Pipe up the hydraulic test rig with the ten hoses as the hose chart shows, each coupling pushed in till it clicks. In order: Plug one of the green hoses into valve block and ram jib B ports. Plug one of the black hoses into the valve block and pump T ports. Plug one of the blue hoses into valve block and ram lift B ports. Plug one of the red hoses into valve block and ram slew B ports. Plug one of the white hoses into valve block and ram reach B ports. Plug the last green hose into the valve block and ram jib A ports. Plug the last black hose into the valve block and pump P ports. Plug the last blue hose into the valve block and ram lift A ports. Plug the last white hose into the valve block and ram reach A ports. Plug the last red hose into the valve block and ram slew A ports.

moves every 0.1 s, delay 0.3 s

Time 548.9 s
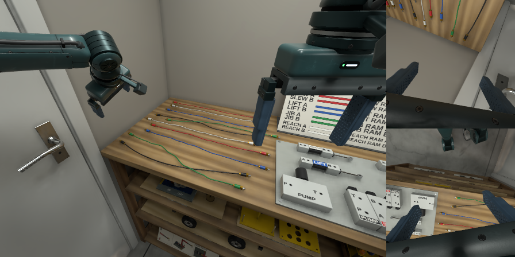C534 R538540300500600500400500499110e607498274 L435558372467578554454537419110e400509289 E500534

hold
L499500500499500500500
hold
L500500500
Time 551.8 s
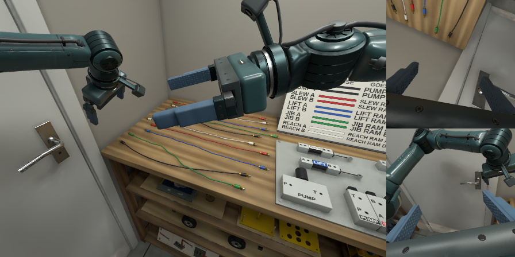C534 R488526314404523513515511598110e609504277 L433561367463583543463529412110e401510290 E500534

R530526556466542509500e493496505
R536531551467543508500e490495506
R540535544468543507500e487494508
R542534534469543505500e484491508
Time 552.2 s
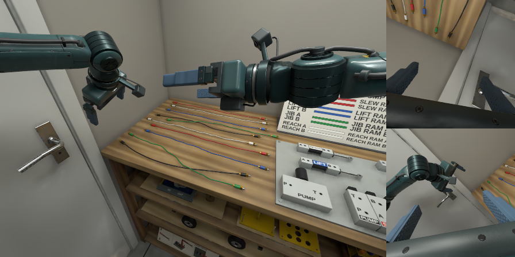C534 R498534340422527556559559555110e608503279 L433561367463583543463529412110e401510290 E500534

R542534523471542504500
R540531511474541502500
R537527501475539501500
R533522491478537500500
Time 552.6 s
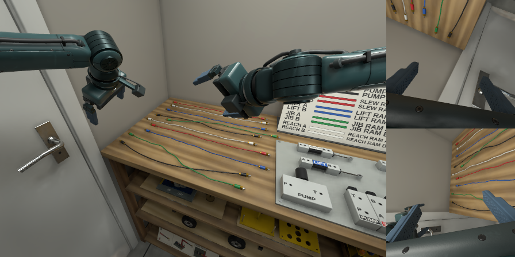C534 R515549355462554575565573480110e602500282 L433561367463583543463529412110e401510290 E500534

R529519484480534498500
R524515478481532497500
R520511474482529496500
R516507472483526495500e480491504
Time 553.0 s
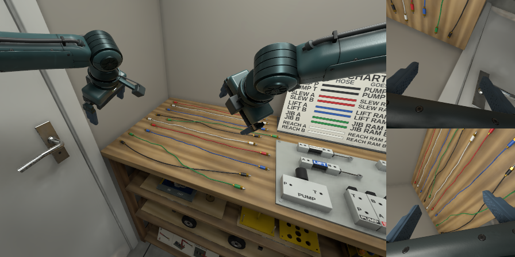C534 R529559353498576565542560432110e595497284 L433561367463583543463529412110e401510290 E500534

R513503471485524494500
R510500471487521494500
R507498473488517494500
R505497476490515495500
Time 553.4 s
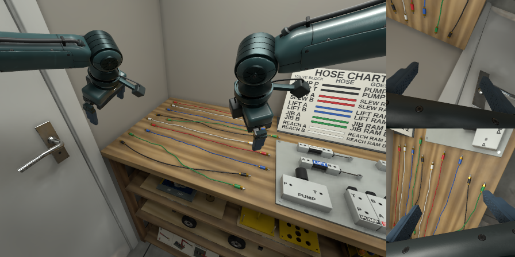C534 R538563340529589535507534406110e586493287 L433561367463583543463529412110e401510290 E500534

R503497479492513495500
R502496483493510496500
R501496487494507497500
R501497491496505498500
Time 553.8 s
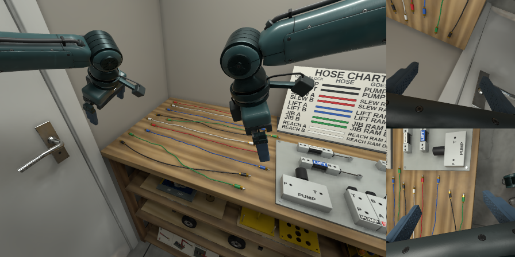C534 R541562329542590513486520403110e581491288 L433561367463583543463529412110e401510290 E500534

R500499495
R500500498499501499500
hold
hold
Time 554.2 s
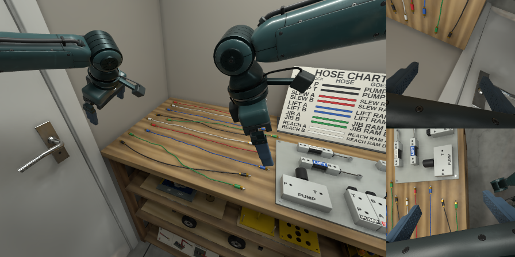C534 R541561325546589504479515403110e579491288 L433561367463583543463529412110e401510290 E500534

hold
B504496504
B512489510
B520481516
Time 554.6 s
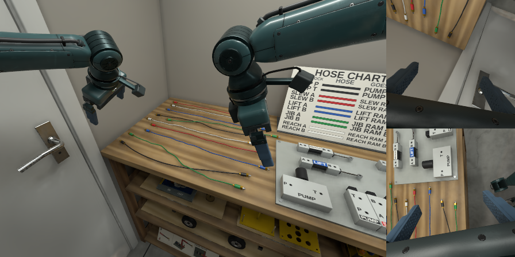C534 R541561325546589503479515403110e579491288 L433561367463583543463529412110e401510290 E500534

B526474520
B531470524
B532470525
B531471525
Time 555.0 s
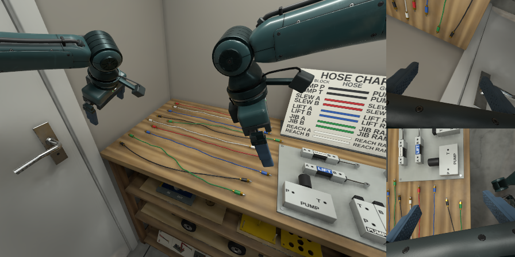C534 R541561325546588503479515403110e578491286 L433561367463583543463529412110e400510289 E500534

B527475522
B521480517
B514487511
B506494505
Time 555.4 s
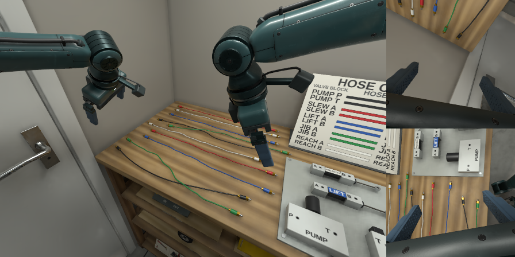C534 R541561325546589503479514403110e578491286 L433561367463583543463529412110e400510289 E500534

hold
hold
hold
hold
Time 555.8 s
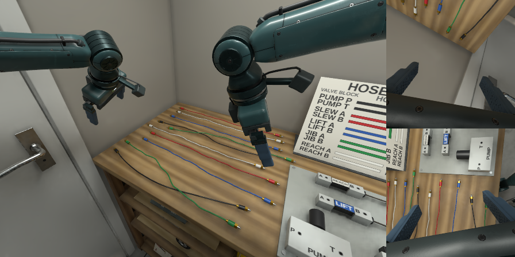C534 R541561325546589503479514403110e579491288 L433561367463583543463529412110e401510290 E500534

hold
hold
R496507494498503497460 L498508507500502504460
R492516489495505494460 L496516515500504509460
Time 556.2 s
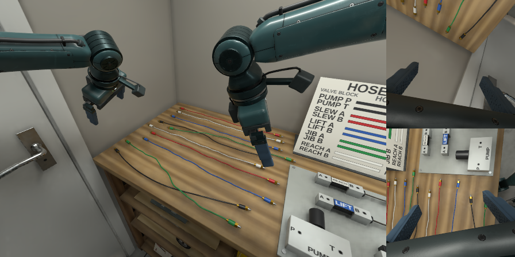C534 R541561325546589503479515403110e579491288 L433561367463583543463529412110e401510290 E500534

R488525485492507491460 L495525523499505512460
R486529481491509489460 L495530527499506514460
R485532480491510488463e460518520 L494534528500506516460
R484534479491510488500e460523520 L494536528500507516500
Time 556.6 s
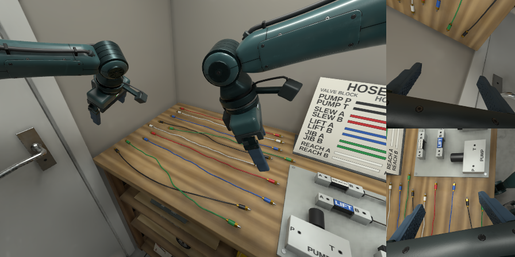C534 R538567320554584494474510404087e572494293 L431567373456578544455523414091e405512294 E500534

R484537479490510488500e462530520 L494538528500507516500e522530519
R484541480490510489500e463536519 L495539526500506515500e521536518
R486544482492509490500e467540517 L496542522500505512500e518540515
R489544484494507491500e473541513 L497542518500505510500e516538512
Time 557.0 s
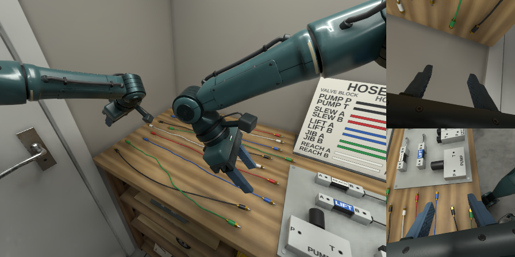C534 R532582311566570474460503408051e554504302 L428583385443567548443510418055e415522303 E500534

R493538490496505495500 L498536511500503507500e514528506
R496528495498502498500e493528507 L499527505
R499515498 L500514502501501501500
R500505499500500500500
